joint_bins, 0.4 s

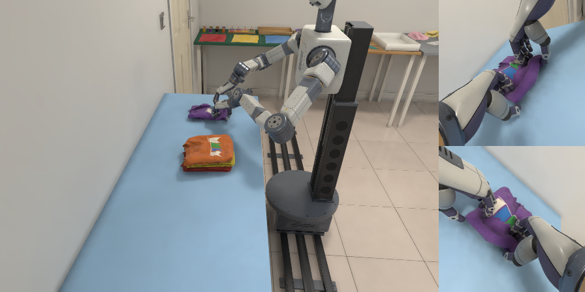R joints 46 36 -66 115 28 -76 62, 508 -67 29, -3 10 -99, 98 17 -1, 40, tips 15 21 124, 21 76 125, 4 76 125, -13 73 122, -28 75 110. L joints 43 41 -67 114 29 -52 41, 507 50 19, 11 -17 -98, -83 53 -18, 39, tips 15 -21 124, 21 -75 125, 4 -75 125, -13 -73 122, -27 -75 109. Torso joints 654. Base. Camera 428 1546 816, 5 -83 -55, -100 -7 1

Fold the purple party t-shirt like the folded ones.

130 126 129 123 131 128 125 78 129 133 128 128 122 128 128 123 128 128 125 128 128 125 128 124 128 130 127 121 137 130 76 128 125 128 128 132 128 128 132 128 128 131 128 128 132 128 128 128 128 128
